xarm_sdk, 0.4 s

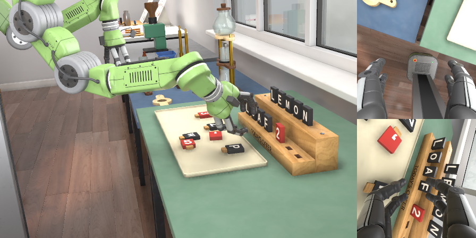R 538 -399 82, 69 29 -66, 63 21 75, 40, tips 18 -28 146, 18 28 147, -18 28 146, -18 -28 147. L 346 169 147, 6 -5 -100, 10 -99 5, 126, tips 18 74 147, 18 -74 147, -18 -74 147, -18 74 147. Base. Camera -14 -1406 460, 33 89 -31, 93 -36 -8
right.set_servo_cartesian([538.2, -398.7, 82.3, 131.6, -2.2, 110.8])
right.set_gripper_position(268)
right.move_thumb(18.3, -28.0, 146.2)
right.move_index(18.4, 27.7, 146.5)
right.move_middle(-18.4, 27.8, 146.1)
right.move_ring(-18.4, -27.9, 146.5)
left.set_servo_cartesian([346.1, 168.7, 147.0, 177.0, -3.0, 5.7])
left.set_gripper_position(850)
left.move_thumb(18.4, 74.0, 146.6)
left.move_index(18.4, -74.1, 146.5)
left.move_middle(-18.4, -74.1, 146.5)
left.move_ring(-18.4, 74.1, 146.5)
base.move(0.0, 0.0, 0.0)

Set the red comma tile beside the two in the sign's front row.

right.set_servo_cartesian([526.7, -368.6, 84.5, 137.2, 19.7, 144.8])
right.set_gripper_position(267)
right.move_index(18.4, 27.1, 146.9)
right.move_middle(-18.4, 27.9, 146.1)
right.move_ring(-18.4, -27.2, 146.4)
left.set_servo_cartesian([345.9, 168.8, 147.0, 176.9, -3.0, 5.7])
base.move(0.1, 0.0, 0.0)
